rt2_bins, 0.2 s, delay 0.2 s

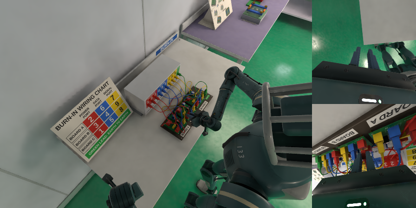R 387 -221 72, 74 -29 -60, 37 93 1, 13. L 380 380 293, 8 -3 -100, -38 -92 0, 22. Base. Camera 251 398 1055, 30 -48 -82, -84 -54 1

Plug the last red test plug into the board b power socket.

0 128 128 125 128 130 128 255 128 128 128 128 128 128 204 128 128 128
